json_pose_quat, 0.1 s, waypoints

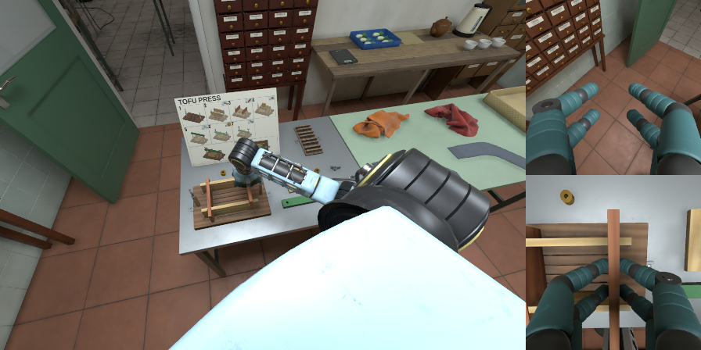R 451 -281 126, 21 -14 -97, -50 -86 1, 7, tips 19 -11 130, 19 12 130, -19 12 131, -19 -11 131. L 490 450 399, 78 11 -61, 14 -99 0, 34, tips 19 25 131, 19 -25 131, -19 -25 131, -19 25 131. Base. Head -42 55. Camera 106 -48 758, 42 -38 -82, -67 -74 0
{"right": {"position": [0.451, -0.281, 0.126], "rotation": [0.039, 0.958, -0.259, 0.120], "gripper": 0.007, "thumb": [0.019, -0.011, 0.130], "index": [0.019, 0.012, 0.130], "middle": [-0.019, 0.012, 0.131], "ring": [-0.019, -0.011, 0.131]}, "left": {"position": [0.490, 0.450, 0.399], "rotation": [0.030, -0.896, -0.064, -0.438], "gripper": 0.034, "thumb": [0.019, 0.025, 0.131], "index": [0.019, -0.025, 0.131], "middle": [-0.019, -0.025, 0.131], "ring": [-0.019, 0.025, 0.131]}, "base": [0.000, 0.000, 0.000], "head": [-0.737, 0.965]}

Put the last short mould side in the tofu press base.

{"right": {"position": [0.451, -0.281, 0.116], "rotation": [0.036, 0.958, -0.254, 0.127], "gripper": 0.000, "thumb": [0.019, -0.001, 0.126], "index": [0.019, -0.002, 0.124], "middle": [-0.019, -0.004, 0.124], "ring": [-0.019, 0.003, 0.124]}, "left": {"rotation": [0.029, -0.896, -0.060, -0.439], "index": [0.019, -0.026, 0.131], "middle": [-0.019, -0.026, 0.131], "ring": [-0.019, 0.026, 0.131]}, "base": [0.000, 0.000, 0.001], "head": [-0.736, 0.965]}
